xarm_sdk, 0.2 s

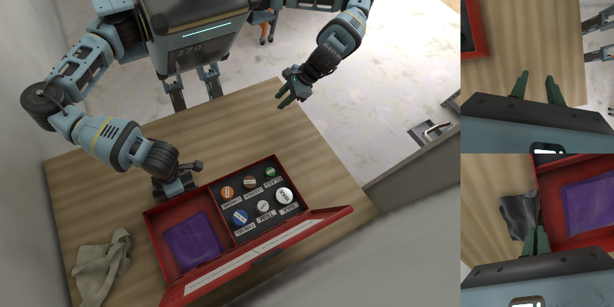R 545 -288 921, 2 1 -100, 100 0 2, 4. L 420 161 978, -15 -39 -91, -94 34 1, 36. Base. Camera 838 -279 1690, -38 24 -89, 44 90 5
right.set_servo_cartesian([544.9, -287.9, 920.7, 178.8, -0.3, 89.9])
right.set_gripper_position(34)
left.set_servo_cartesian([420.1, 161.0, 978.1, 179.3, -25.0, -109.6])
left.set_gripper_position(276)
base.move(0.0, 0.0, 0.0)

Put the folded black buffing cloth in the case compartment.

right.set_servo_cartesian([558.1, -290.8, 937.2, 177.9, -0.5, 90.0])
right.set_gripper_position(0)
left.set_servo_cartesian([420.0, 160.9, 978.3, 179.3, -25.0, -109.6])
base.move(0.0, -0.1, 0.0)
